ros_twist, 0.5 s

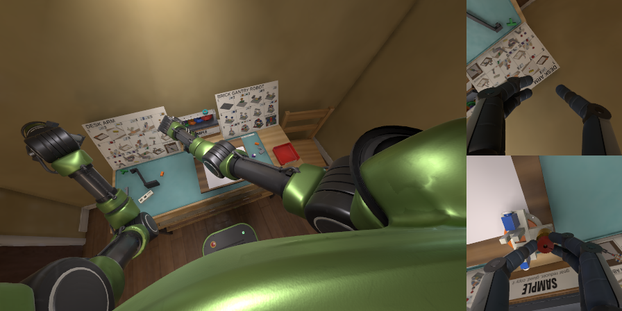R 626 33 116, 0 1 -100, 20 98 1, 16, tips 0 -18 144, 12 15 145, -12 17 146. L 635 445 421, 63 21 -75, 40 74 54, 36, tips 0 27 145, 12 -26 146, -12 -26 146. Base. Camera 98 -20 891, 47 -17 -87, -33 -94 0

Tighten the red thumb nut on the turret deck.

right_twist: {linear: {x: 0.000, y: 0.000, z: 0.000}, angular: {x: 0.00, y: 0.00, z: 0.00}}
right_gripper: {position: 0.002}
right_thumb: {thumb_x: 0.000, thumb_y: -0.008, thumb_z: 0.005}
right_index: {index_x: 0.000, index_y: 0.004, index_z: 0.002}
right_middle: {middle_x: 0.000, middle_y: 0.005, middle_z: 0.002}
left_twist: {linear: {x: 0.000, y: 0.000, z: 0.000}, angular: {x: 0.00, y: 0.00, z: 0.00}}
left_gripper: {position: 0.036}
left_thumb: {thumb_x: 0.000, thumb_y: 0.000, thumb_z: 0.000}
left_index: {index_x: 0.000, index_y: 0.000, index_z: 0.000}
left_middle: {middle_x: 0.000, middle_y: 0.000, middle_z: 0.000}
cmd_vel: {linear: {x: 0.000, y: 0.000}, angular: {z: 0.000}}
